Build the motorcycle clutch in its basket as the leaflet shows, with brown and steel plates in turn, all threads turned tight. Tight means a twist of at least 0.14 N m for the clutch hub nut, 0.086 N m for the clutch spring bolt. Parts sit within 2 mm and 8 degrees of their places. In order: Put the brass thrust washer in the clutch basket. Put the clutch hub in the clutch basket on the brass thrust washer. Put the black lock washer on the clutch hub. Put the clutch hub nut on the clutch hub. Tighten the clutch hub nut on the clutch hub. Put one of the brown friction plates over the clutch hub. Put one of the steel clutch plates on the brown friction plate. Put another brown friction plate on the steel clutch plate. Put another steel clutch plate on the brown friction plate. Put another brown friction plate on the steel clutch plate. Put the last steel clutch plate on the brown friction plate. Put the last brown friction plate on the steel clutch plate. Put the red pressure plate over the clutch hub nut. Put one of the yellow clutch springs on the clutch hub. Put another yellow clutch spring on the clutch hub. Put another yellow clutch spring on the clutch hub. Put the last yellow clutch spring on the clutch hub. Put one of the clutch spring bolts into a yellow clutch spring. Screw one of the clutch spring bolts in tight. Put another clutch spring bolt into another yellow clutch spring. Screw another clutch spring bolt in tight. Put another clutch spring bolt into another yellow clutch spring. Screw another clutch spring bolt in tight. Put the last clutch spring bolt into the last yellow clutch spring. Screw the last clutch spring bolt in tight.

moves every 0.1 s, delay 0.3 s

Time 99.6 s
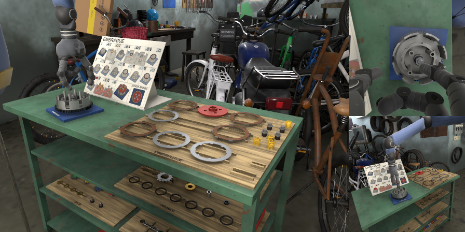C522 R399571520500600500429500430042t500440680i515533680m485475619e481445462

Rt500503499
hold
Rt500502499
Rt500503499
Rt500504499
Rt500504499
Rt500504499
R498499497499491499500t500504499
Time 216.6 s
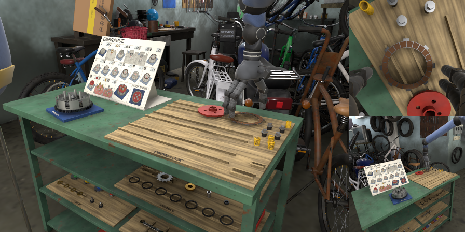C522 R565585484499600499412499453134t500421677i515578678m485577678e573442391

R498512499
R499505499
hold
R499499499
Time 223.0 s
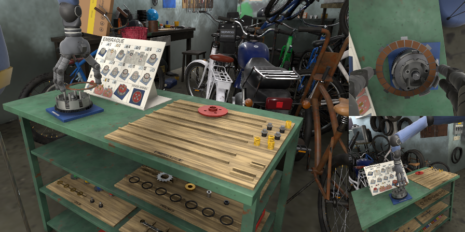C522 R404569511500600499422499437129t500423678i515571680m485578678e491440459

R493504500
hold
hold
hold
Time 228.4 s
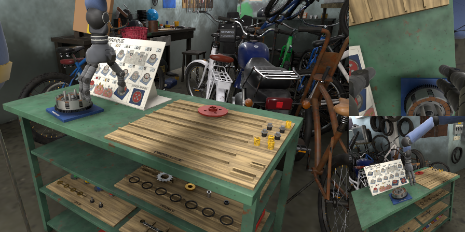C522 R436574497499600500426499433123t500426677i515572679m485572679e516440448

R564501499500497500500i500504499m500504499e535496472
R565502501500497500500m500502500e533495472
R565501504500497500500
R564502506500497499500
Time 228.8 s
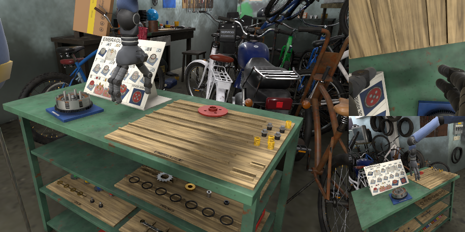C522 R464575495499600499429499430123t500427677i515572678m485572678e535438435

R564502508500498499500
R563503508500498499500e518500481
R563504508500497499500e516500483
R561504508501497499500e513501485
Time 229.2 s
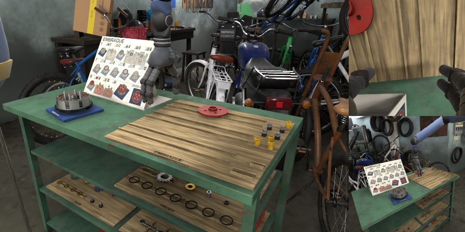C522 R491576497499600499432499426125t500426676i515573678m485573678e548436424

R556505506500498500500
R549507505500498499500
R539506506
R530509504
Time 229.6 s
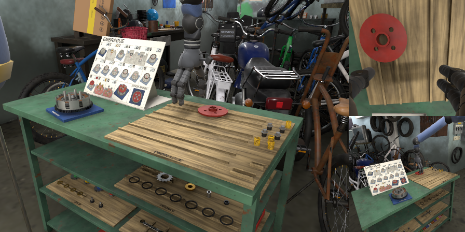C522 R518579501499600499435498424125t500426676i515573678m485573678e555435416

R519509502
R510508500
R503504500
R500500499
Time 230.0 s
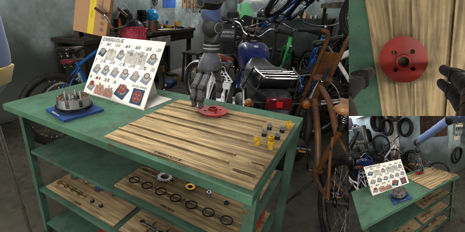C522 R534583503499600498436498423125t500426676i515573678m485573678e558438413

R499498499
hold
R499500499
R498508499
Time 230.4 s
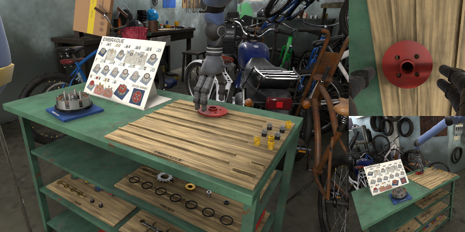C522 R536585503499600499436499423125t500426676i515573678m485573678e558440413

R498516498e497512506
R498518498e496512507
R499512499
R499506499
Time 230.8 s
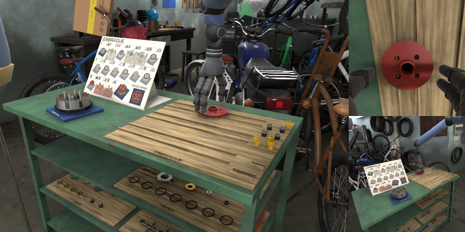C522 R535587503499600499436499423125t500426676i515573678m485573678e558441414

R499500499
hold
hold
hold
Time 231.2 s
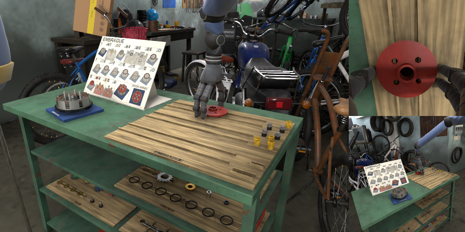C522 R535592503499600499436499423125t500426676i515573678m485573678e556444415

hold
Rt500511502i500489502
hold
Ri500490501
Rt500509501i500489501
Rt500509501
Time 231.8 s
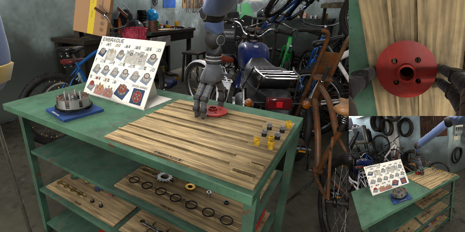C522 R535592503499600499436499423122t500428677i515571678m485573678e557444415

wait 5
R499498499
R499493499
R499487499
R499480500
R499476499
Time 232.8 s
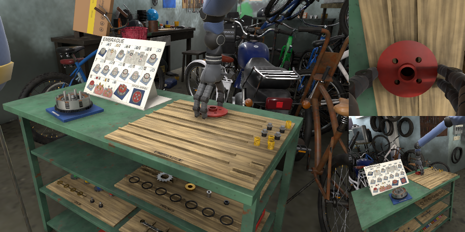C522 R535592503500600499436499423115t500432678i515567679m485573678e557444415

R498475500
R498480499
R499488499
hold
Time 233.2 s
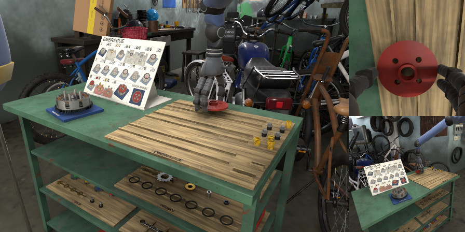C522 R535584503500600499436499423115t500433678i515568679m485573678e558440413

hold
hold
R494488499
R487479497e500490499
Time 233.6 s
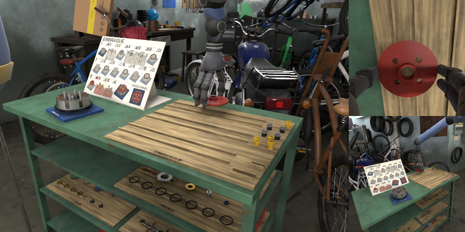C522 R535581503499600499436499423115t500433678i515568679m485573678e559438412

R472475495500501500500e498487501
R459479492500502500500e495490505
R446484492500503500500
R439489491499503500500
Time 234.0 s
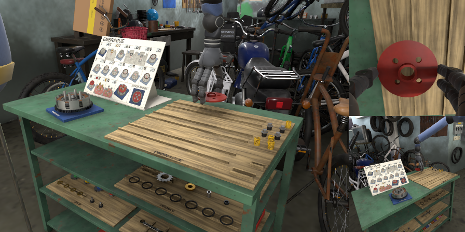C522 R532576502500600499436499423115t500433678i515568679m485573678e559435412

R434492493499503500500
R434494496500503500500e479502524
R433495499500503501500e475502527
R433495502500503501500e472504529
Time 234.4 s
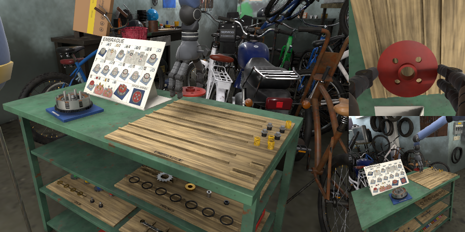C522 R509570499500600499433499426115t500433678i515568679m485573678e556432414

R433496504500503500500e470506530
R434497506500503500500e465506532
R434497507499503501500e462506532
R434498508499503501500
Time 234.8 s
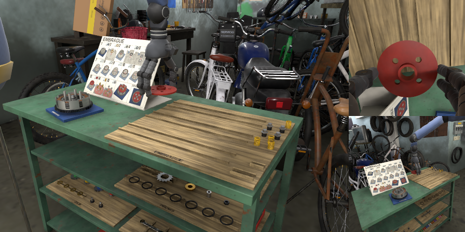C522 R482569499500600500429500429115t500433678i515568679m485573678e547432425

R434498509500502500500
R434498509501502500500
R435498510501503500500e454508528
R435498510500503500500e451506527
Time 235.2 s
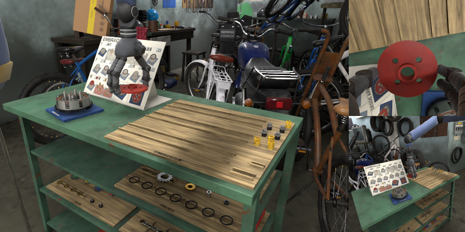C522 R455569503500600499426499433115t500433678i515568679m485573678e531434438

R435499511500503500500e450507525
R436499510501503500500e451510522
R442499509501503500500e453509519
R450500508
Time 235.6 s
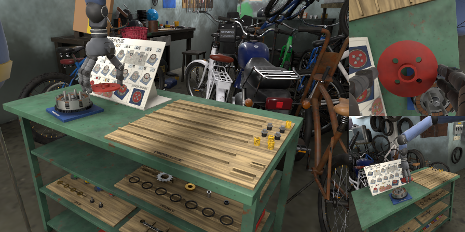C522 R428569507500600499424499436115t500433678i515568679m485573678e511437451

R458501506
R466501504
R476500503
R484501502
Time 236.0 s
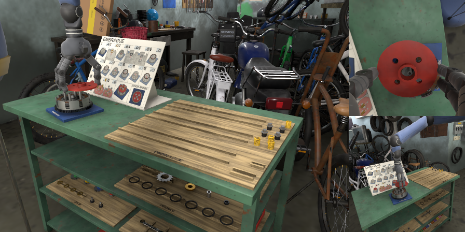C522 R405570511500600499421500438115t500433678i515568679m485573678e491439459

R491501500
hold
hold
hold
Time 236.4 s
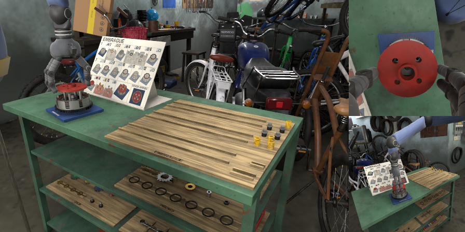C522 R396571513500600499422500438115t500433678i515568679m485573678e482442462

R500501500
R500504500
R500505500
R500503500
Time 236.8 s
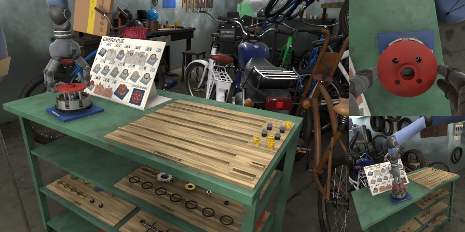C522 R396571513500600500422500438115t500433678i515568679m485573678e481442462

hold
hold
hold
R498498499500501500500
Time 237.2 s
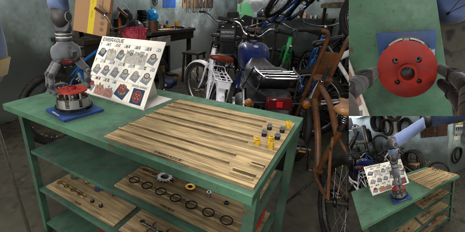C522 R396573513500600500422500438115t500433678i515568679m485573678e481444462

hold
R498499499500501500500
hold
hold
R499498500
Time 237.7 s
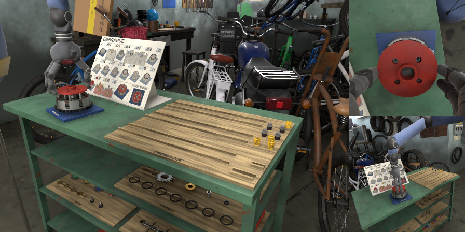C522 R396573513500600500421500439115t500433678i515568679m485573678e481444462

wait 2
R499500499
hold
R499500499
R499500500
R499501499
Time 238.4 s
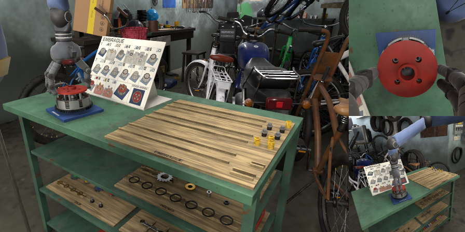C522 R396573513500600500421500439115t500433678i515568679m485573678e481444462

R499500499
R499500499
hold
hold
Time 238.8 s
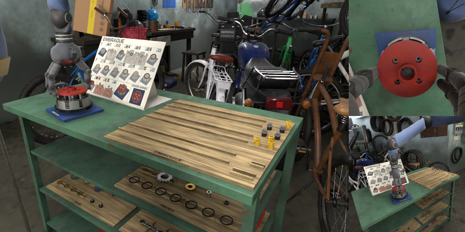C522 R396574513500600500421500439115t500433678i515568679m485573678e481445462

hold
R499502499
R499506499
R499508499
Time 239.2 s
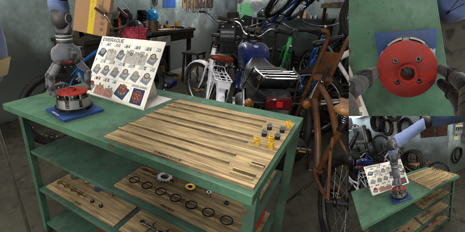C522 R396575513500600500421500439115t500433678i515568679m485573678e481445462

R499506499
R499503499
hold
hold
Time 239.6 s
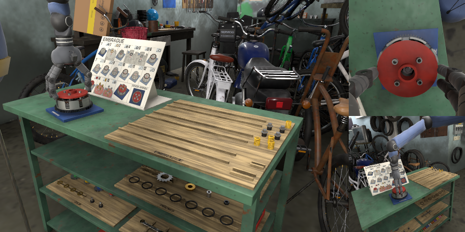C522 R396578513500600500421500439115t500433678i515568679m485573678e481447462

hold
Rt500506501i500491501m500501500
Rt500498502i500499502m500505501
Rt500486502i500511502m500511501
Rt500478499i500515500m500510501
R499499499t500483497i500520497m500511499
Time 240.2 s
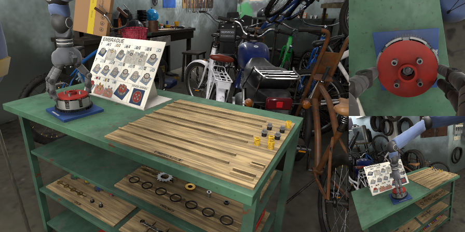C522 R396578513500600500421500439116t500432678i515568679m485574678e481448462

Rt500488496m500507499
Rt500495498
hold
Ri500501500
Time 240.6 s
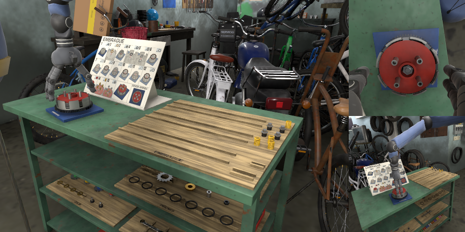C522 R396578513500600500421500439152t500412678i515586679m485588678e481448462

R499495499
R499487499
R499481500
R499480499
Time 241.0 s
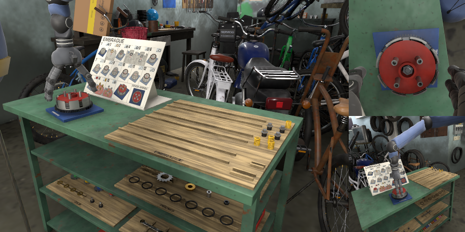C522 R396578513500600500421500439152t500408676i515591678m485590678e481448462

R499484499
R499491500
hold
hold
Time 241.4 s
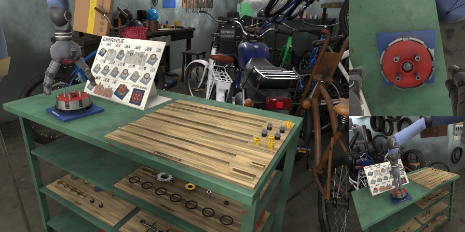C522 R396571513500600500421500439152t500408676i515591678m485590678e482444462

R508495495t500505500i500496500m500495500
R519491489t500513500i500488500m500488500
R532490484500499500500t500512500i500488500m500488500
R541494479t500510500i500489500m500489500
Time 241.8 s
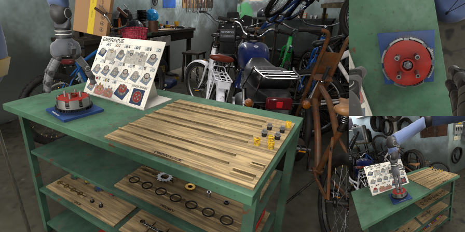C522 R396570513500600500421500439152t500408676i515591678m485590678e482443461

R551496476500499500500t500507500i500489500m500489500e548493482
R556497473500498500500t500506500i500489500m500489500
R558497472t500505500i500489500m500489500
R559500471499498500500t500506500i500489500m500489500
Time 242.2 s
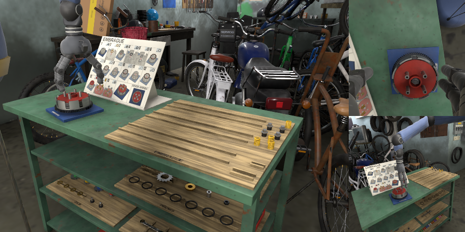C522 R411567506500600500421500438130t500423677i515576678m485575678e496440457

R559500472t500507500i500489500m500489500e550497470
R558500472499499499500t500508500i500489500m500488500e549495468
R558500472499499499500t500509500i500489500m500488500e547496466
R559501472499498500500t500509500i500488500m500488500e549497461
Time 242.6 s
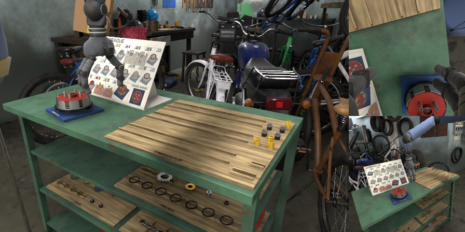C522 R436567494499600501423500436109t500430677i515562678m485561678e519438446

R559501472t500509500i500488500m500488500e548498458
R558501472500498499500t500509500i500488500m500488500e545500457
R559501472t500509500i500488500m500488500e543499455
R558502472499499499500t500510500i500488500m500488500e540499454
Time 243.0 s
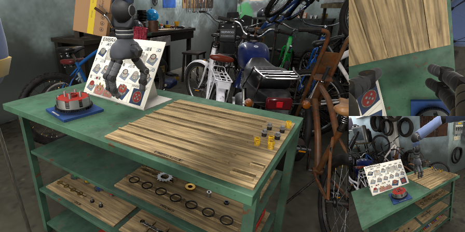C522 R461568483499600500425500434084t500441677i515548678m485547678e540435431

R559501472499499500500t500511500i500487500m500488500e538499451
R558501471499498500500t500512500i500494500m500494500e536501449
R559501471t500512500i500494500m500495500e534500447
R558501472500499499500t500513500e530502448
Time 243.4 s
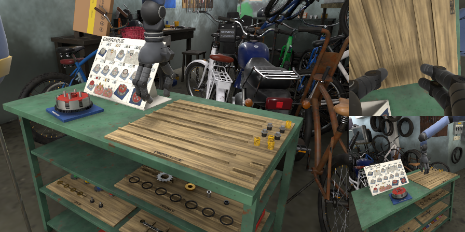C522 R486569471500600500426500433058t500452677i515534678m485533678e559434412

R559502472500498499500t500503499i500497499m500497499e527502448
R558503472t500510497i500491498m500491498e524504448
R558504472500499499500t500503499i500498499m500499499e522504447
R558505472500499499500t500510498i500494499m500495499e520512446
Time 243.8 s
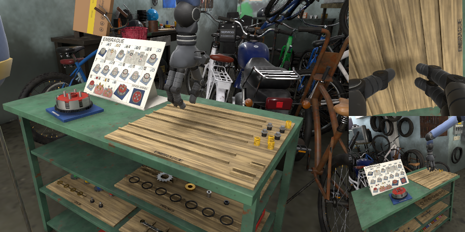C522 R511570459499600500427500431037t500467677i515527678m485526678e573434390

R558505473500498499500t500500501i500504501m500504501e518518445
R556509473t500501500i500501500m500500501e514517450
R551511475t500498501i500504501m500504501e509509461
R543511479t500499501
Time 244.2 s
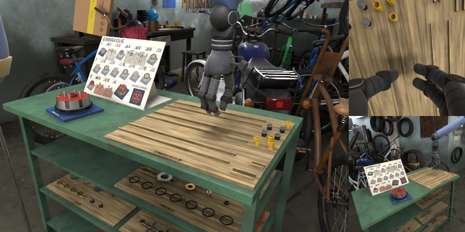C522 R536572448499600500429500430025t500474675i515521677m485522677e583436367

R533511484
R524513487
R515513492i500501500
R507511495
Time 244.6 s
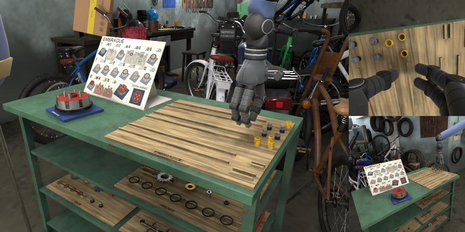C522 R557577439499600500430499429030t500473676i515525678m485525678e587441349

R502505498
hold
hold
hold
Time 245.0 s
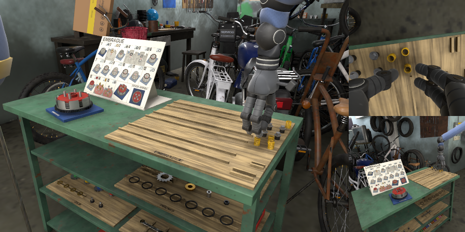C522 R563583436500600500430500429031t500472677i515526678m485526678e588443345

R499498500500499500500
R499503500e500509500
R499512500e500511504
R499517499
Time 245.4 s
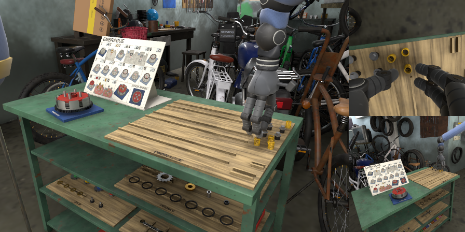C522 R563583436500600500430500429031t500472677i515526678m485526678e588443345

R499513500
R498509499
hold
hold
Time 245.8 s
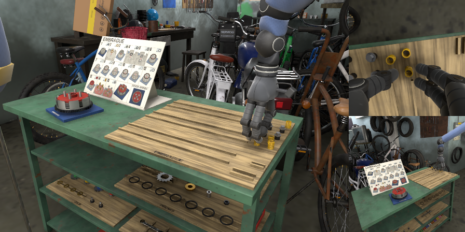C522 R563588436500600500430500428031t500472677i515526678m485526678e588446346

hold
hold
Rt500504500i500496500m500496500
Rt500505500i500495500m500495500
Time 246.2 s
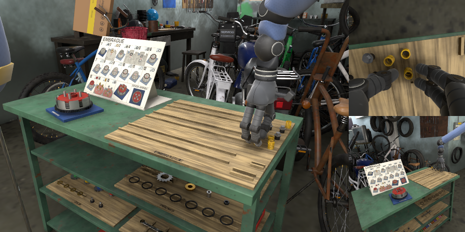C522 R563590436500600500430500428031t500472677i515526678m485526678e588447347

Rt500505500i500495500m500495500
Rt500505500i500495500m500495500
Rt500505500i500495500m500495500
Rt500505500i500495500m500495500
Rt500505500i500495500m500495500
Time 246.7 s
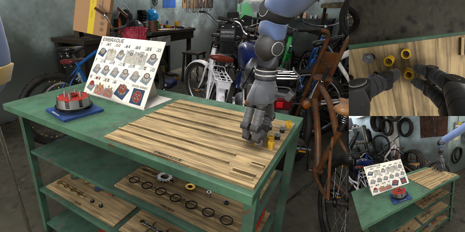C522 R563590436500600500430500428022t500477677i515522678m485522678e588447347

Rt500505500i500495500m500495500
Rt500505500i500495500m500495500
Rt500501500i500499500m500499500
Rt500503499i500498499m500498499
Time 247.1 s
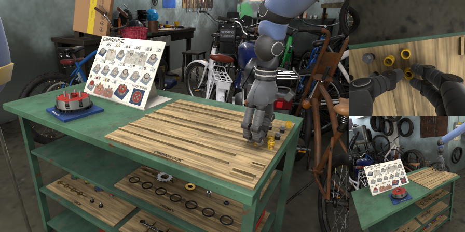C522 R563590436500600500430500428011t500483677i515516678m485516678e588447347

Rt500506497i500496498m500496498
Rt500507496i500494497m500495497
Rt500507497m500495498
R499498499i500494498
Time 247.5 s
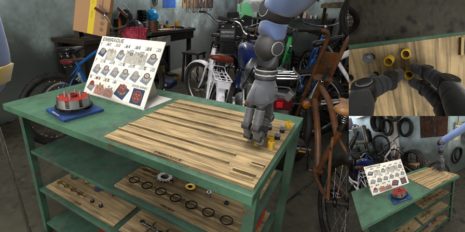C522 R563590436500600500430500428007t500484677i515514679m485514678e588447347

R499494499t500507498m500495499
R499489499
R499484500
R499481500
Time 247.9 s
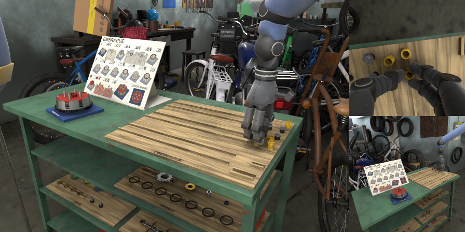C522 R563590436500600500430500428005t500486676i515513678m485513678e588447347

R499482499
R498485499
R499491499
R499495500
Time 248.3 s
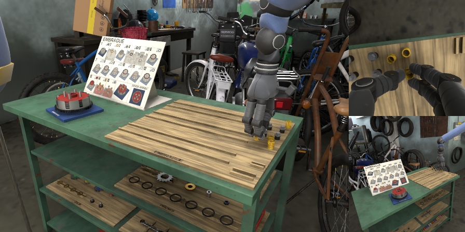C522 R563585436500600500430500428004t500486676i515514678m485513678e588446344

R499498500
hold
R498497500
R492489502
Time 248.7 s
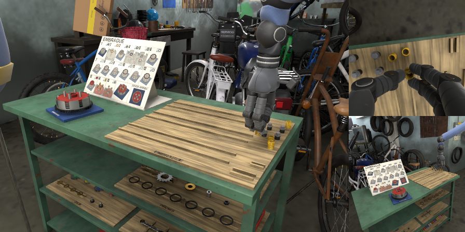C522 R563581436500600500430500428004t500486676i515514678m485513678e588445343

R484482506
R470479512500499500500e497492517
R458481517500497500500e495492528
R447484523500496500500e492493539
